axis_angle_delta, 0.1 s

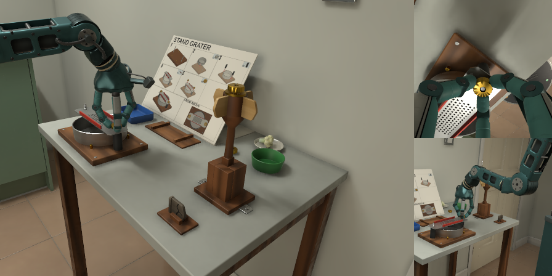R 483 144 92, 0 0 -100, -84 -54 0, 21, tips 0 -19 152, 17 10 153, -16 9 152. Base. Camera 455 -629 411, 31 85 -42, 95 -31 7

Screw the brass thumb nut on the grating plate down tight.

position: 0.0 -0.1 0.0; rotation: 0.21 0.41 -0.89 0.6; gripper: 0.6; thumb: 0.0 0.7 -0.3; index: -1.0 -0.6 -0.4; middle: 0.8 -0.5 -0.4
base: 0.0 0.0 0.0
